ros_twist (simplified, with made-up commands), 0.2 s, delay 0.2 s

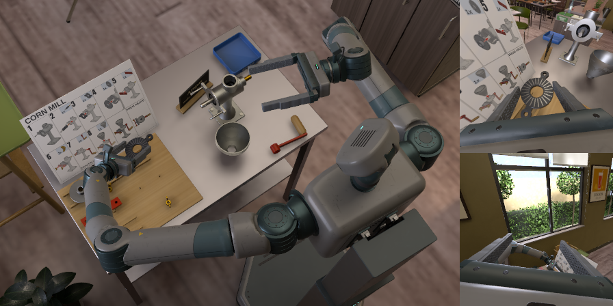R 375 130 681, 28 96 -9, 92 -29 -27, 128. L 647 420 105, 43 -68 -59, -72 -66 24, 87. Camera -206 607 1920, 34 -23 -91, -50 -86 4

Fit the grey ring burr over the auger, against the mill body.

right_twist: {linear: {x: 0.000, y: 0.000, z: 0.000}, angular: {x: 0.00, y: 0.00, z: 0.00}}
right_gripper: {position: 0.128}
left_twist: {linear: {x: -0.006, y: -0.081, z: 0.025}, angular: {x: -0.44, y: 0.38, z: 0.42}}
left_gripper: {position: 0.077}
